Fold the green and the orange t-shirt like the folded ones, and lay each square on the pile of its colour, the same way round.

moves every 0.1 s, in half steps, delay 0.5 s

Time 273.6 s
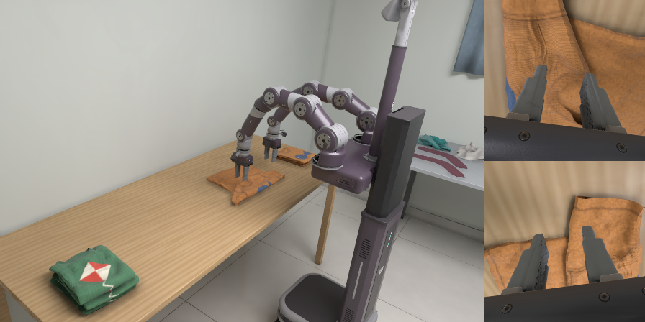C524 R553707733500600500576500434040e593598708 L513708671500600500424500565040e543593644

R507510488500512500500 L497508501501474503500
R508516486500518500500 L497512503501466503500
R508520486500520500500 L496516505501464503500
R506520485500520500500 L496518505503462503500
R506522485500520500500 L496518505502462505500
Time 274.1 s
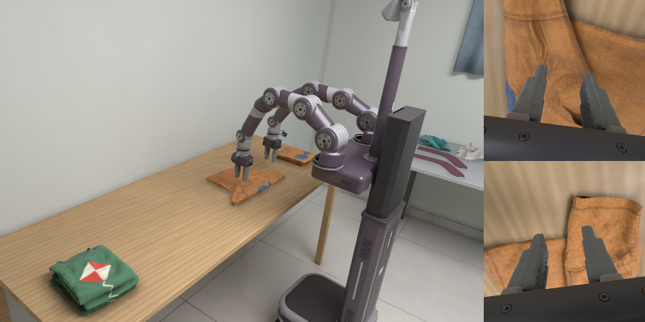C524 R553708733500600500574500433040e593598708 L513708671500600500422500563040e543593644

R509522484500520500500 L495518502501464503500
R508524486500518500500 L495520502501466503500
R507524488500514500500 L497520503501470503500
R506522492502510501500 L499522502501478503500
R504520495501508503500 L499520502501486503500
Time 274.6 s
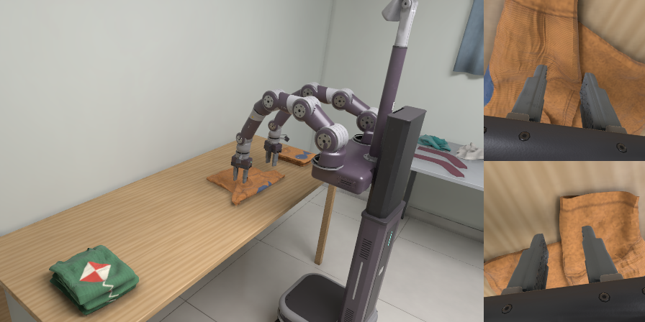C524 R555712730500600500564500423040e592600707 L511712672498600501408498540040e542597645

R503520497 L503520499
R503520499 L502518501
R501518498 L503516499
R501516498 L501514498
R501510498 L501510498
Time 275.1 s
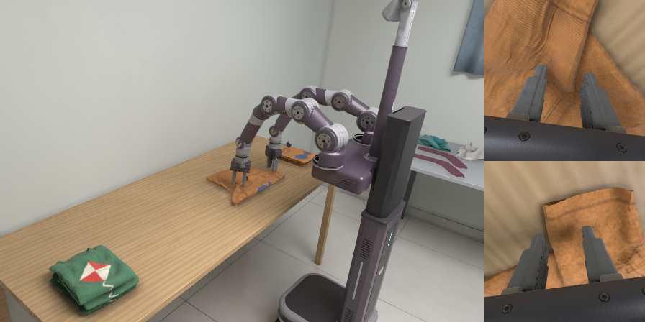C524 R556719727500600500551500414040e591604706 L510718672495600500401495511040e541602646

R503506499500500500497 L501506498
R503506499500500500508 L503502499
R503504499500500500495 L503500499500500500493
R503504497 L504500500
R504504495500500500495 L504500500500500500493
